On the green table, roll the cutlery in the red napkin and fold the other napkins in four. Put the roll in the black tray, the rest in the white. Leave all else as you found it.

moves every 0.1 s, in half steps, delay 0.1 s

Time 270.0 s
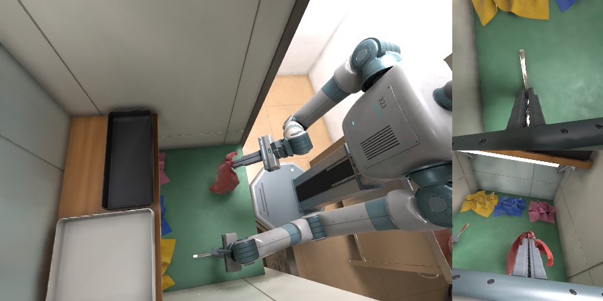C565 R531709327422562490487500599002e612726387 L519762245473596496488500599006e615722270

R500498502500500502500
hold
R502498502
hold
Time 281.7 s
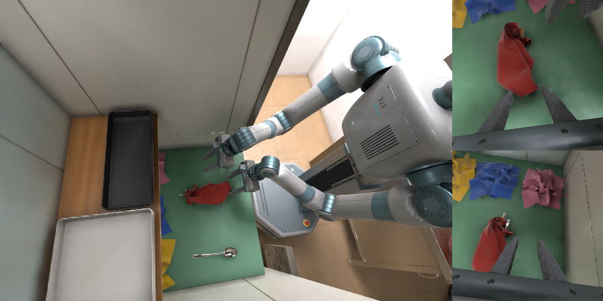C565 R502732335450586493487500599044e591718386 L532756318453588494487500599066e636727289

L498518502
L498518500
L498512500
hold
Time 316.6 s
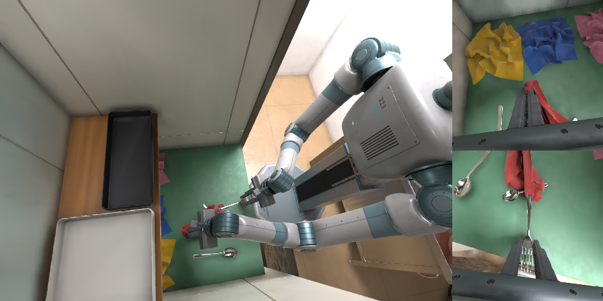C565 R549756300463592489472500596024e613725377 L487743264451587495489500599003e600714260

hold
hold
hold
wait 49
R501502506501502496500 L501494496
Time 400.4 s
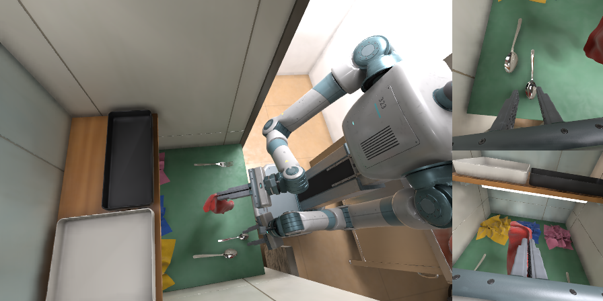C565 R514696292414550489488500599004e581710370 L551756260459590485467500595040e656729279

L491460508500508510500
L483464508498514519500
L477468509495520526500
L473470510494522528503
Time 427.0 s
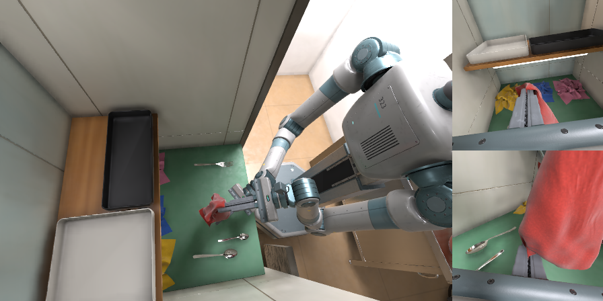C565 R515743275430544444438500578002e606724385 L513681279410541488487500599002e620724274

hold
hold
hold
hold
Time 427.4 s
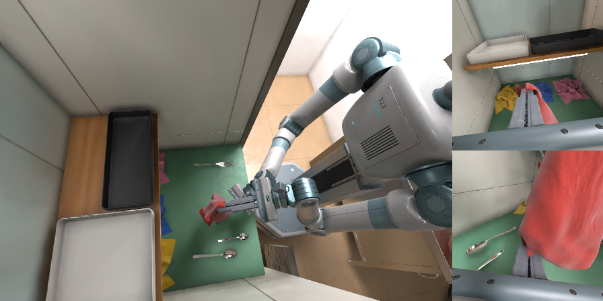C565 R515743275430544444438500578002e606724385 L513682279410541488487500599002e620724274

R501494522500506500500 L505498493
R501492545498512500500 L505500487
R502490559498518500500 L508502480
R503488561498518500500 L508502480500500502500
R502486559500518500500 L508502480
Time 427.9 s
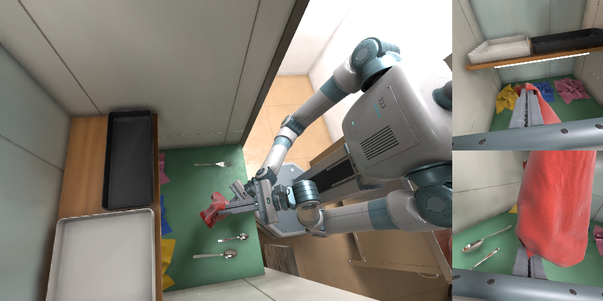C565 R515742281427544448442500582002e610726387 L514682277410541488487500599002e620724272

R502484559500518500500 L506504480
R500478559500520500500 L506506480
R500472557500520500500 L508508478
R500466557500520502500 L508510478
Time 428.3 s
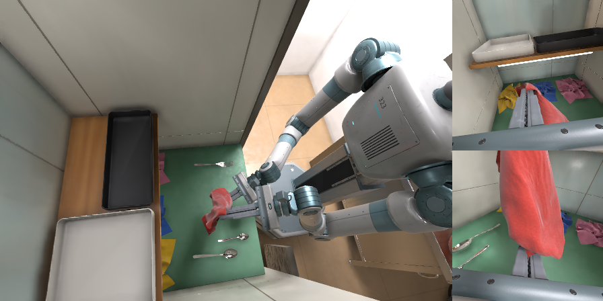C565 R516739292422544456452501588002e617727389 L515683273409540488487500599002e623725269

R499464555500520502500 L508510480
R499462553500520500500 L508512480
R497458552500518500500 L508514482
R498456547500516500500 L509518486
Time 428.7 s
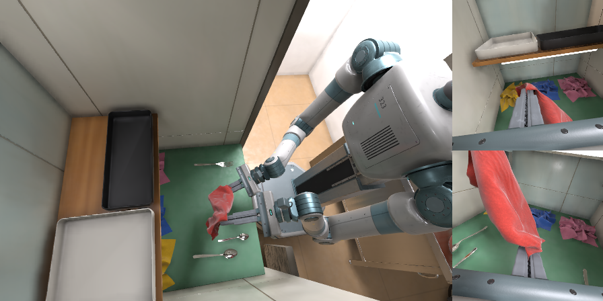C565 R515733302417544466463500593002e622728388 L516685269409540488487500599002e626726266

R497454544500514502500e501500496 L508518490
R498450537500512502500e496498493 L509522492500500498500
R497448533500512500500e492498489 L509522494
R497448533500512500500 L509522496500500498500
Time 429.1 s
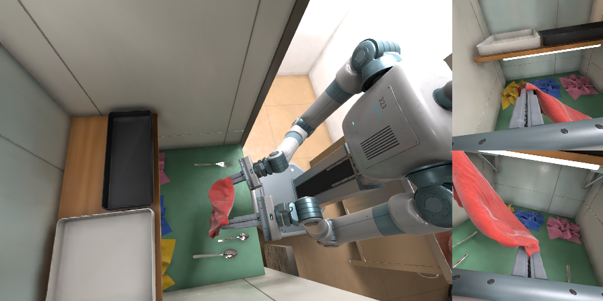C565 R515725310414544474471500596002e623728387 L517689267409541488487500599002e631726263

R497448533500512500500 L511524496500500498500
R499448533500512500500 L511522496
R499448533500512500500 L509522496500500498500
R499448533500512500500 L509524496
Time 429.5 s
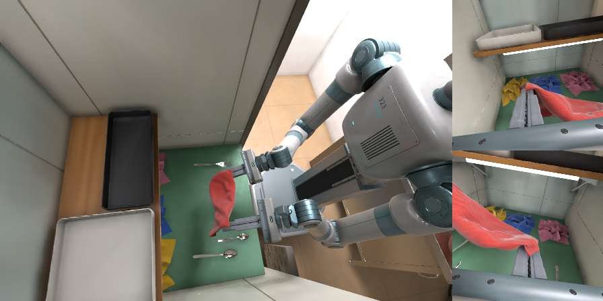C565 R514716315412544480478501597002e622728385 L518693266410542488487500599002e636727262

R497448533500512500500 L509522496500500498500
R497448533500512500500 L509524496
R496452531500512502500e480494482 L509522496502500498500
R498466521 L507514496
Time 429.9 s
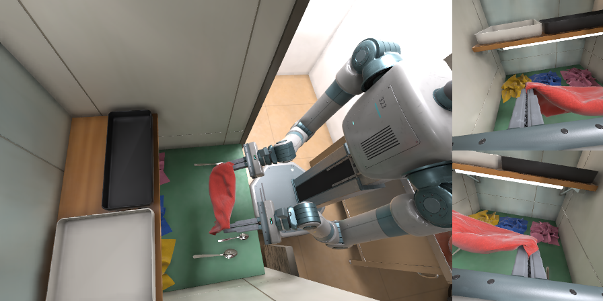C565 R513707321411544486484500599002e620727381 L520698265410543488487500599002e640728261

hold
R503494504 L502500502
hold
hold
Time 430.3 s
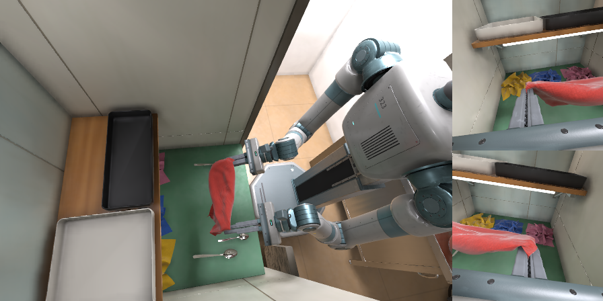C565 R513703324411544489488500599002e618727379 L520700264411544489487500599002e642728261

hold
hold
hold
hold
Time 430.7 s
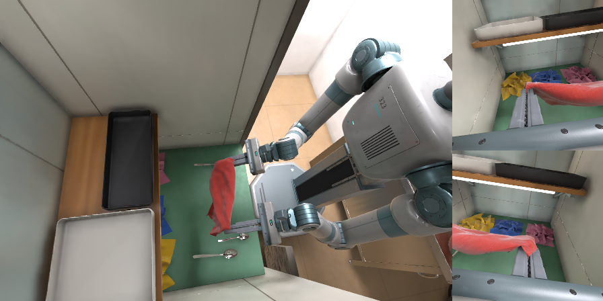C565 R513703324411543489488500599002e618727379 L520700264411544489487500599002e642728261

hold
hold
hold
hold
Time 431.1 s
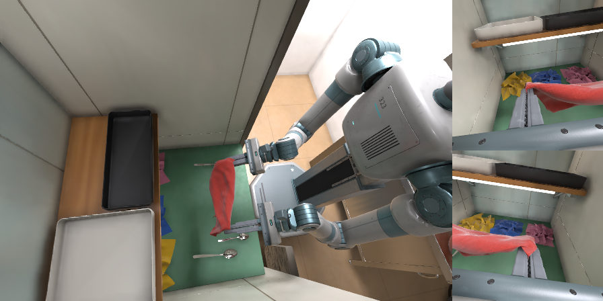C565 R513703324411543489488500599002e618727379 L520700264411544489487500599002e642728261

hold
hold
hold
hold
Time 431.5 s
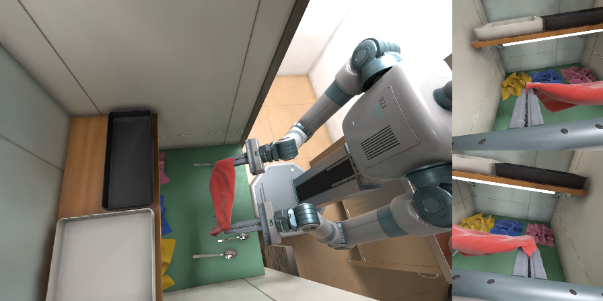C565 R513703324411543489488500599002e618727379 L520700264411544489487500599002e642728261

hold
hold
R501498506 L502496500
R500498510 L503496495
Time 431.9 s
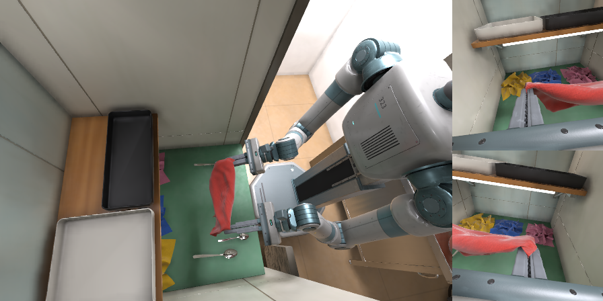C565 R513703324411543489488500599002e618727379 L520700264411544489487500599002e642728261

R499498515 L504496491
R499498515 L504498489
R499498515 L504498489
R501498516 L504498489
